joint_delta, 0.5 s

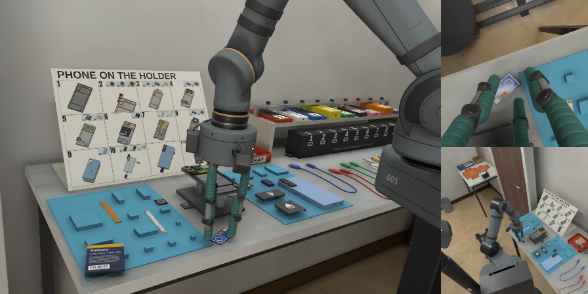R joints -27 75 36 123 -3 24 -5, 413 -159 31, 2 1 -100, 78 62 2, 42. Torso joints 744. Base. Camera 647 439 390, -34 -89 -30, -94 32 10

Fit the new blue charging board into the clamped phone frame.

R507514533498573473414500 B500500500
